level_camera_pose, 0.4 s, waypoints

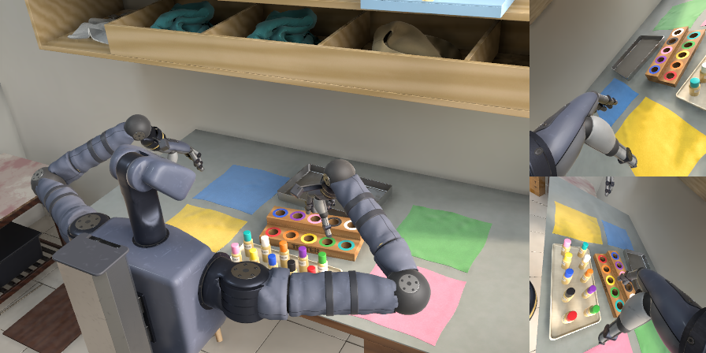R 55 926 1283, 0 100 0, -33 0 95, 96, tips 15 -12 123, 23 106 124, 6 106 125, -10 40 66, -21 39 60. L -330 906 1546, 0 100 0, -78 0 -63, 96, tips 15 12 123, 21 -106 124, 4 -106 125, -13 -107 122, -28 -104 102. Base. Camera 1128, -5 52 85, 100 10 0
R514731571500600500467500595096t500500500i500500500m500500500r500500500l500500500 L418726636500600500422500437096t500500500i500500500m500500500r500500500l500500500 B500500500

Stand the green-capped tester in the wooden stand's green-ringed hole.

R514733571500600500467500595071t500517501i500481501m500483500
